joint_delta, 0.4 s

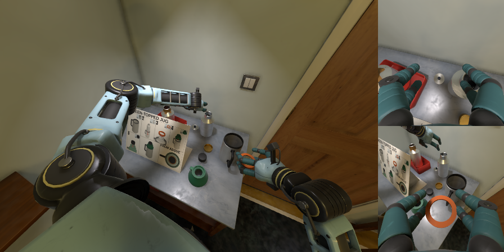R joints 21 18 -38 126 -146 72 -90, 448 48 316, 46 67 -58, 82 -57 0, 53, tips 19 -35 131, 19 34 131, -19 35 131, -19 -35 131. L joints 90 56 -111 82 -138 51 -8, 652 439 244, 62 37 -69, 50 -86 -1, 79, tips 19 47 131, 19 -48 131, -19 -47 131, -19 47 131. Torso joints 831. Base. Head 40 45. Camera 116 54 733, 54 45 -71, 64 -76 0

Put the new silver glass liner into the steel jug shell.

R502499500502500503502501t500500500i500500500m500461486r500538487 L499432493449568405385501i500500500m500500500r500500500 T498 B500500500 E500500
